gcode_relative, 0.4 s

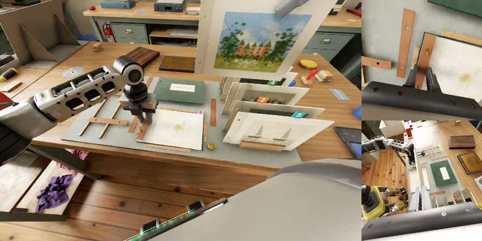R 340 -313 374, 33 62 -71, 88 -47 0, 3. L 450 -5 38, -1 0 -100, -47 -88 0, 23. Base. Head -20 52. Camera 111 -26 434, 58 -21 -79, -34 -94 0

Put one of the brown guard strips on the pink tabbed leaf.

T1 G91 G1 X0.0 Y0.0 Z0.0 A0.0 B0.0 C0.0 S0.3
T2 G91 G1 X-0.1 Y0.0 Z-7.2 A0.0 B0.0 C0.0 S0.0
